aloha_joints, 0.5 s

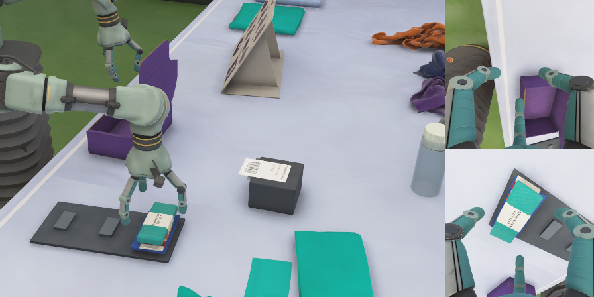R joints 104 57 -117 66 -105 95 -8, 540 -508 889, 0 0 -100, -97 25 0, 123, tips 0 -70 146, 60 35 147, -60 35 147. L joints 100 34 -97 123 -126 102 67, 441 120 926, 18 0 -98, 97 17 17, 70, tips 0 43 145, 37 -22 146, -37 -21 145. Torso joints 306. Base. Camera 595 -1567 1656, 8 86 -51, 100 -8 3
[1.745, 0.597, -1.688, 2.147, -2.193, 1.773, 1.176, 0.49, 0.000, 0.043, 0.145, 0.037, -0.022, 0.146, -0.037, -0.021, 0.145, 1.820, 0.991, -2.048, 1.149, -1.828, 1.651, -0.142, 0.87, 0.000, -0.070, 0.146, 0.060, 0.035, 0.147, -0.060, 0.035, 0.147, 0.306, 0.000, 0.000, 0.000]

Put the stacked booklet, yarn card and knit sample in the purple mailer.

[1.745, 0.597, -1.688, 2.146, -2.193, 1.773, 1.176, 0.49, 0.000, 0.043, 0.145, 0.037, -0.022, 0.145, -0.037, -0.021, 0.145, 1.861, 0.997, -2.058, 1.163, -1.841, 1.692, -0.153, 0.87, 0.000, -0.070, 0.146, 0.060, 0.035, 0.147, -0.060, 0.035, 0.147, 0.306, 0.000, 0.000, 0.000]
